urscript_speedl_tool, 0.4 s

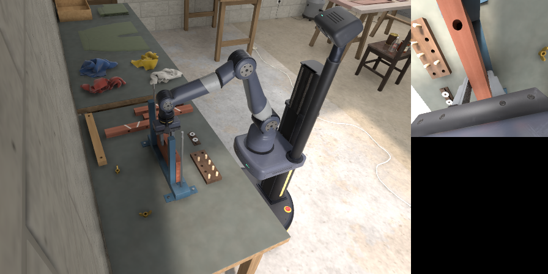R -114 868 929, 0 100 0, -91 0 -42, 36. Base. Camera 1789, 5 67 75, 100 -7 0

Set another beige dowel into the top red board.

speedl(in_tool([0.010, -0.026, -0.102, -0.07, 0.02, 0.21]), a=5)
rq_move(172)
set_base([0.000, 0.000, 0.000])
